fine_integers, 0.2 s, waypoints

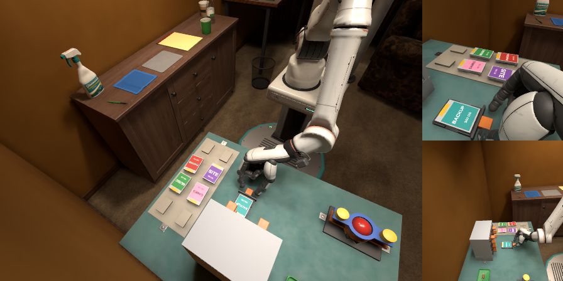R 623 75 30, 50 6 -86, 11 -99 0, 20, tips 21 37 177, 21 96 178, 9 61 105, -14 57 93, -30 56 84. Base. Camera 939 200 719, -46 -43 -78, -61 79 -7
62261,7478,3003,-29974,-1610,-8144,2041,2107,3710,17687,2142,9640,17821,889,6121,10526,-1393,5723,9348,-3017,5552,8440,0,0,0

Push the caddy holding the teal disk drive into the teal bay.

62714,7603,1699,-30014,-1590,-8149,2097,2104,3687,17700,2128,9573,17866,876,6139,10563,-1396,5726,9360,-3001,5575,8480,1,-3,-2
